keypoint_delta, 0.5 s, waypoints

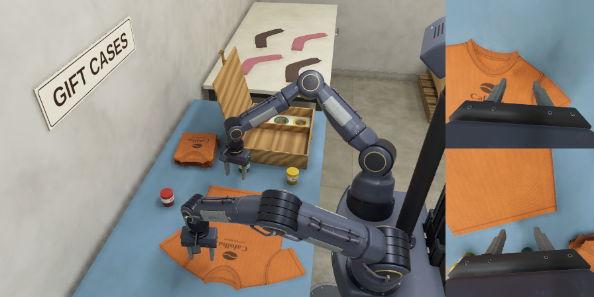R 5 1032 1166, 1 100 0, -91 1 42, 60. L -118 1053 791, 0 100 0, -99 0 10, 57. Base. Camera 1113, -3 61 79, 100 5 0

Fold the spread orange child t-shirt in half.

R466548486500500514500499487 L491526491502499511497500488
